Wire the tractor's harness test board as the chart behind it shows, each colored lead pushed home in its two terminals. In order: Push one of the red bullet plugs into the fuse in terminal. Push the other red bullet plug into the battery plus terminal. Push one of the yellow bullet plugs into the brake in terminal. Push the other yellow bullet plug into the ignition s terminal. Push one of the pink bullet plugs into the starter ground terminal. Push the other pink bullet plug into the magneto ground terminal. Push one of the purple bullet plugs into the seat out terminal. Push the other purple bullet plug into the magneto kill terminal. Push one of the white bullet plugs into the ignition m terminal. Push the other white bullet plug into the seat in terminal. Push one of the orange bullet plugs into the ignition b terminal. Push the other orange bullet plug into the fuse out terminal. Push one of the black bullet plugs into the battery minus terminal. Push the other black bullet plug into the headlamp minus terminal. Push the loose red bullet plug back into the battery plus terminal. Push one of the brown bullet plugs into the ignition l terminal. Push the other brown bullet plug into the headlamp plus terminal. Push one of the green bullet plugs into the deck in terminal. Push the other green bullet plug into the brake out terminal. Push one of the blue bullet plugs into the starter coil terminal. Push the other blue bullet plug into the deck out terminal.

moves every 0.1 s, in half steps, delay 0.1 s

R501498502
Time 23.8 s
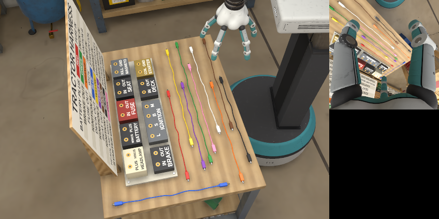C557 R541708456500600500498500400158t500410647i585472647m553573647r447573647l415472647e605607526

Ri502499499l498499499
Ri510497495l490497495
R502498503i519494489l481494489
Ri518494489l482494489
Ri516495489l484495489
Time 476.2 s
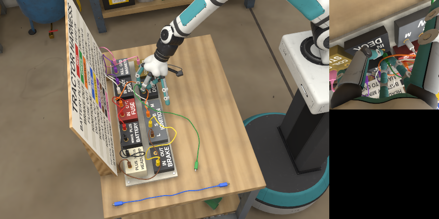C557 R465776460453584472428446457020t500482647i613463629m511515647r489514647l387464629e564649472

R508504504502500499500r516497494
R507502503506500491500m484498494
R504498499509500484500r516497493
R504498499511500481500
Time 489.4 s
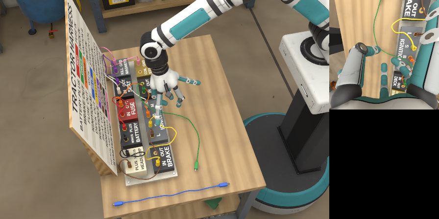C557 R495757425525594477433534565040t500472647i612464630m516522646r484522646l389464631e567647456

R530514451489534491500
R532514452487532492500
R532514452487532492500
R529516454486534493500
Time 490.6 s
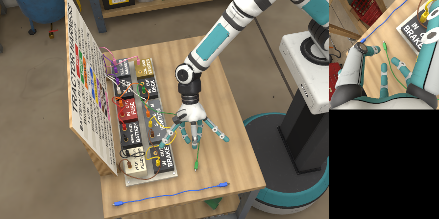C557 R512770390503577436497564577040t500472646i612464629m516522647r484523646l389464631e572643449

R519538463484532501500
R512530475488526501500
R507520488491518501500
R503512498
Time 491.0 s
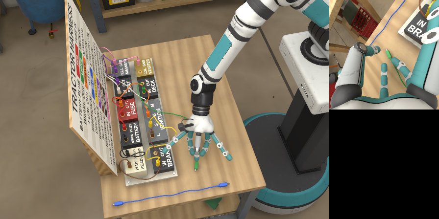C557 R514777383489571431512570570040t500472646i612464629m516522647r484523646l389464631e571646446

hold
hold
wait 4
R502496503
hold
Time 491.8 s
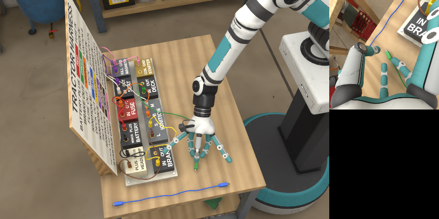C557 R514778383489571430512571570040t500472646i612464629m516522647r484523646l389464631e571646446

hold
hold
R500502490
R500508478500498500500
R499518481
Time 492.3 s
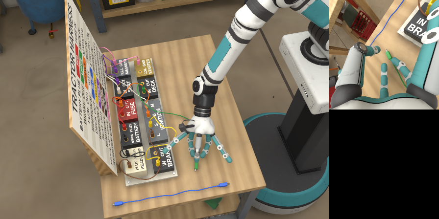C557 R514778382489571430512571570040t500472646i612464629m516522647r484523646l389464631e570647444

R500526493
R502526499
R503522501
R501514502
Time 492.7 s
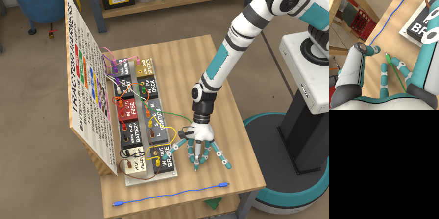C557 R514784380489571430511571570040t500472646i612464629m516522647r484523646l389464631e567651442

R502510503501500502500
hold
Rm501502501
Rr500503501
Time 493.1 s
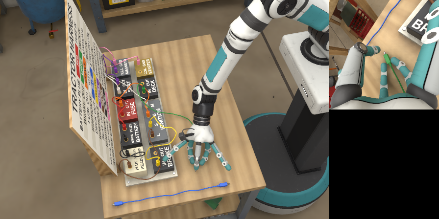C557 R514786380489571431511570570038t500472646i612464629m516520646r484521646l389464631e566652442

Rm501503501
Rt500501500m499501501r501502501
R501504502t500505500m497498501r503499501
R501506502r503498501
R501506502t500505500m497498501
R501506502t500505500m497498501r503499501
Rt500502499m498500500r501501500
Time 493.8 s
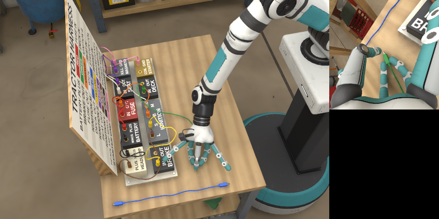C557 R514787380489571431511570570027t500477646i612464629m513516646r486516645l389464631e566652442

R503504501t500511494i498500502m494494495r506495496l501500500
Rt500518488i496501504m489488490r511489491l504501503
Rt500518488i494502505m489487489r511488490l506502505
Rt500512492i494502505m488489491r512490491l505502504
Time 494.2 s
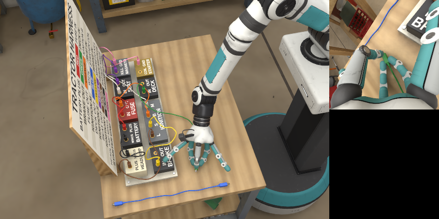C557 R514788380489571431511570570009t500492638i610464631m511508642r488509642l394465635e565653441

Rt500503498i494502505m489494493r511494494l503501503
Rt500501501i494502505m489495494r511495495l502501501
Rt500500502i494502504l501500500
Rt500499502i494502504m489496495r510497496l502501501
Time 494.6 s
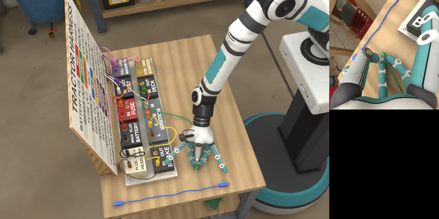C557 R514788380489571431511570570004t500496636i603466637m511505641r488506641l400467640e565653441

Rt500496503i494502504m491499497r508500497l505502503
Rt500493505i493502504m494502500r506503500l507502504
Rt500491506m495505501r505505501
Rt500491505i494503504m497506502r503506502l505501502
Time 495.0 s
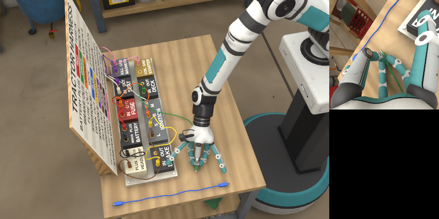C557 R514787380489571430511570570008t500491640i598467640m512507643r488508643l405469643e565653442

Rt500491505i512497491m501508504r499507504l485495490
Ri515497490m500508504r501507504
Ri515497489m499507502r501507503
Ri509497492m499507502r502507503l492498493
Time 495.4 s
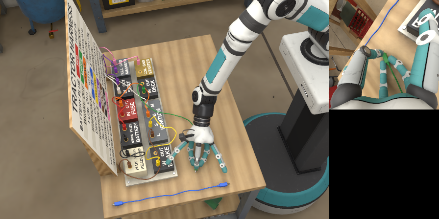C557 R514787380489571430511570570020t500482646i608465633m513513646r488513646l394465635e566653442

Ri503498497m498508502l495499495
Ri501499499r502507502l496499496
Rr502508502
Rm497508502
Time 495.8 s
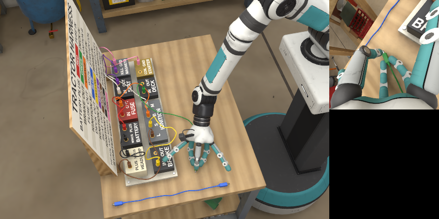C557 R514787379489571430511571570022t500481646i614463628m513514646r488514647l388464630e566653442

Rt500501500m498505501r502505501
R502500503m497501499r503500499
R502494503t500506497i498501502m495497497r505496497l503501503
R502486503t500510495i495502505m492493495r508492495l505502505
R501478502t500511494i493502506m491491494r509491494l506502505
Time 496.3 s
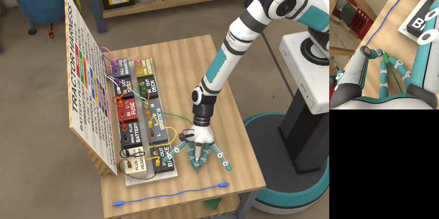C557 R514786380489571431511570570019t500484645i612463630m512514646r488513646l389464630e566652442

R501472502t500508495i494502506r509492494l506502505
R501468502t500492505i504499497m499504502r501505502l496498496
R501468502m500506503r500507503
R501470502i504499496m499507504r500508504
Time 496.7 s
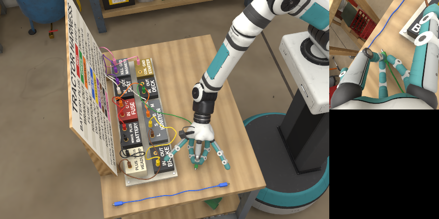C557 R514780380489571430511570570013t500489643i609465633m513510645r488510645l392465633e570648443

R501474502i504499496m497505502r502506502
R501480502i503499497m496504500r503504500
R502488503i502499498r504502499
Ri502499497m496501499
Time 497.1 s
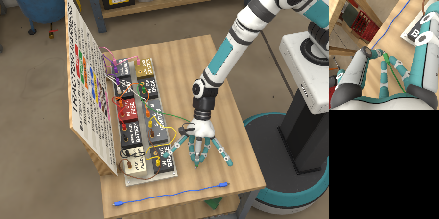C557 R514776380489571431511570570024t500482647i610464632m512517648r487517648l388463629e572645444

Ri503499497m496499499
Rm495498498r505498498
Ri502499498m495497498
Ri504499496r505497498
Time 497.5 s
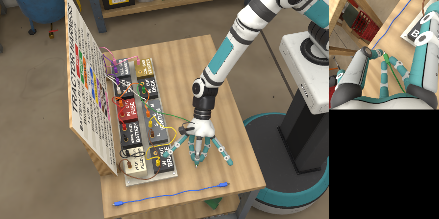C557 R514776380489571431511570570024t500482647i610464632m512517648r488517648l388463629e572645444

Rm494497497r506497497
R498486501504494499500m494497497r506497497
R494472502511484498500m494497497r506497497
R491466504516478499500m494497497r507497497
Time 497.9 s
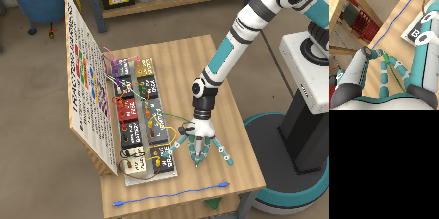C557 R514774380492573432509569572022t500482647i611464631m512515647r488516647l388463629e573644445

R486466505521474498500
R482468505522472500500m493497498
R478470507523472502500m493498498r507497498
R478472507521472503500m492498498
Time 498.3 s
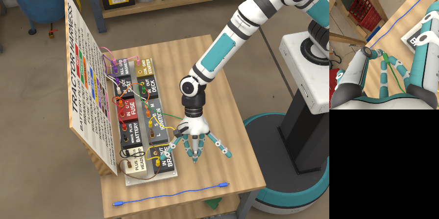C557 R510767381506584445491555583021t500482647i611464631m512514647r488514647l388463629e574644444

R477474508522472504500m492498497
R476476507523472506500r508498497
R476478507522472507500
R474480508522472507500m491499497r509499497
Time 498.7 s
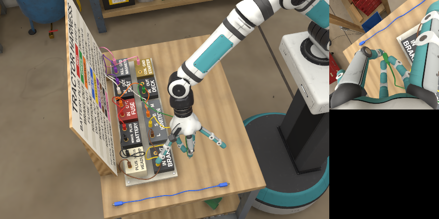C557 R505763382512591460473541587020t500482647i611464631m512514647r488514647l388463629e573646441

R472478509520472508500r509499497
R474478508520472508500
R475480510519472511500
R474482508518474512500
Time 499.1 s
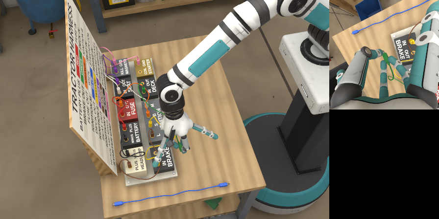C557 R499759384513597478453526584020t500482647i611464631m512514647r488514647l388463629e571649438

R474482508518474512500r510499497
R474482508519472514500m490499496r510500496
R472482509517472515500
R473484511516472516500
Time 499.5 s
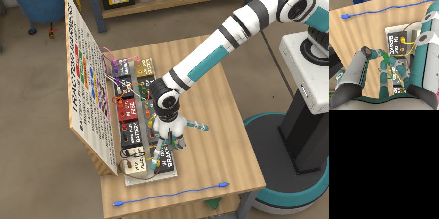C557 R491755387505600495432507573020t500482647i611464631m512514647r488514647l388463629e570651435

R475486510514472517500
R474486508514472517500m489500497r511499497
R472488509515472519500
R472496512513472520500
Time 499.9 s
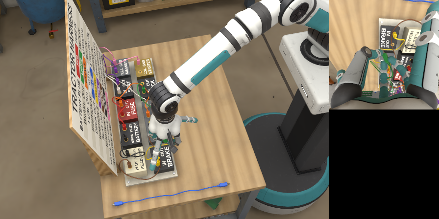C557 R485752388494600505419492559020t500482647i611464631m511514647r488514647l388463629e571651433

R473502511511472519500r512499496
R481512508509472520500m489499496
R491524504509472520500
R499530503507474522500m488499496r512499496
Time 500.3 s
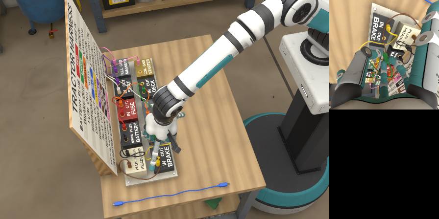C557 R479755390476596510411474536021t500482647i611464631m511515647r489515647l388463629e573650432

R501532502506472523500
R502530503506472523500r513498496
R502532503506472523500
R502532503503472522500
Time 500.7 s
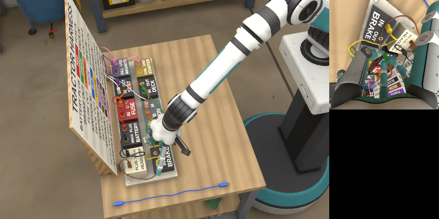C557 R479762390460591508411459518021t500482647i611464631m511515647r489515647l388463629e575648432

R502532503501474523500m487498495r513498495
R505526504501478519500
R504520502501484512500
R501510502500490507500m486498495
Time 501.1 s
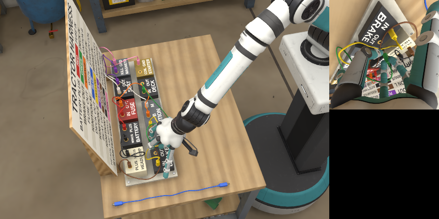C557 R479769390446584500416446500020t500482647i611464631m512515647r489514647l388463629e576648432

Rr513498495
R502498503
Rr514498494
hold
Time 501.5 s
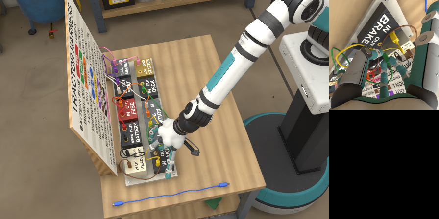C557 R479770390444583499417444498020t500482647i611464631m511515647r489514647l388463629e576648432

Rm485498495
hold
hold
R499500503m485497494
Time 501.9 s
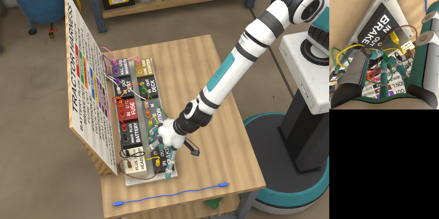C557 R479770390444583499417444498020t500482647i611464631m511515647r489514647l388463629e576648432

R496502501
R496506501
R497512502m484497494r515498495
R499514503
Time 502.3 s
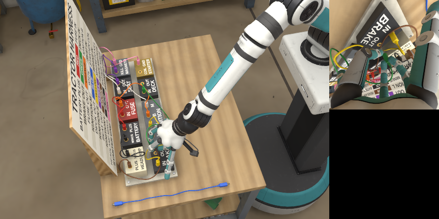C557 R478772389444583499417444498020t500482647i611464631m511514647r489514647l388463629e574649431

R501514502m484497493r515498494
R501510502
R502506503
R505502504r516498494
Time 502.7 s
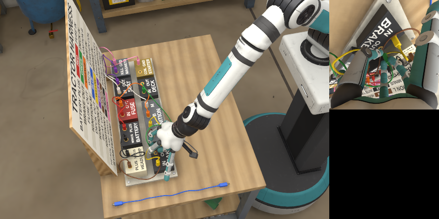C557 R477774389444583499417444498020t500482647i611464631m511514647r489514647l388463629e573651430

R509500503
R509498503m484498493
R508498502
Rm483498493
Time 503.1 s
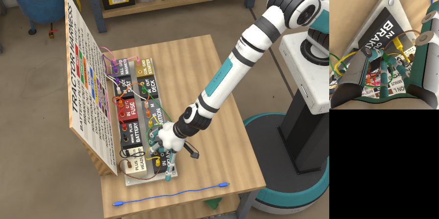C557 R479775390444583499417444498020t500482647i611464631m511514647r489514647l388463629e574650430

R504498502
hold
R502496503r517498494
hold
hold
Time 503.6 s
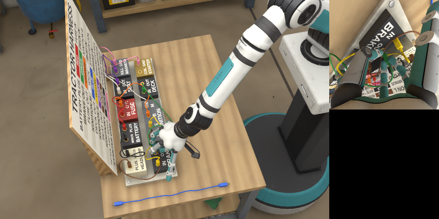C557 R479775390444583499417444498020t500482647i611464631m511514646r489514647l388463629e574650431

hold
Rm482497494
R501498502r517498493
R501502502
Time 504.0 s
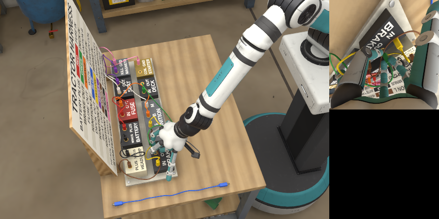C557 R479775390444583499417444498020t500482647i611464631m511514647r489514647l388463629e574650431

R501506502m482497493r518498493
R501506502
R502506503m482497492
R505506504
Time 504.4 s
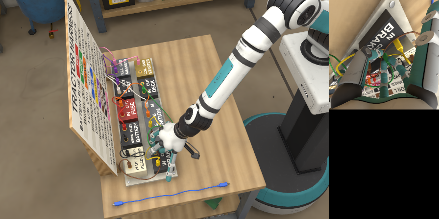C557 R479776389444583499417444498020t500482647i611464631m511514647r489515647l388463629e573651430

R508504504
R508502504500500490500m481497492
R503500505500500483500
R501498504500500478500
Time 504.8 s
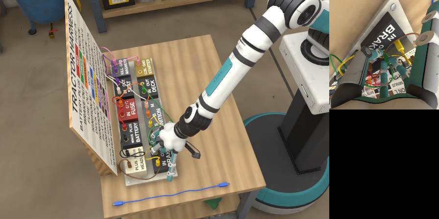C557 R480776390449586499414449498021t500482647i611464631m511515647r489515647l388463629e573651431

R502498503501500473500r518497493
R502496503500500468500m481496491r518497492
R502496503501500466500
R502496503501500466500r519496492
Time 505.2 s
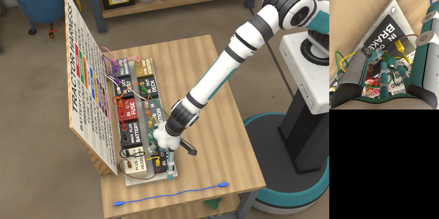C557 R480775390469595500405469498021t500482647i611464631m511516647r489515647l388463629e569654432

R504496502500500464500
R504496502499500467500m480494491r519496492
R501498502500500478500
Rr519496491
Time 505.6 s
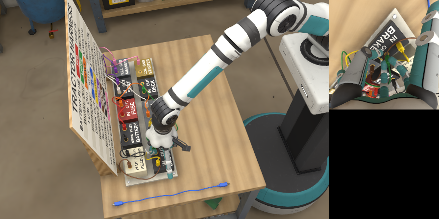C557 R481774390490599500401490498021t500482647i611464631m511516647r489515647l388463629e564660432

Rr519495491
R505500504m480493490
hold
hold
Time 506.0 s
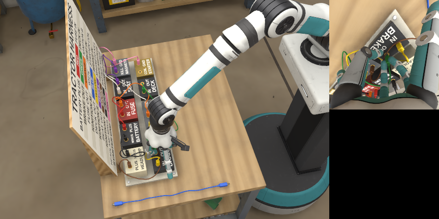C557 R481774390491600500400491498021t500482647i611464631m511516647r489515647l388463629e564660432

R504502502r520495491
R504504502
R504506502m480492490
hold
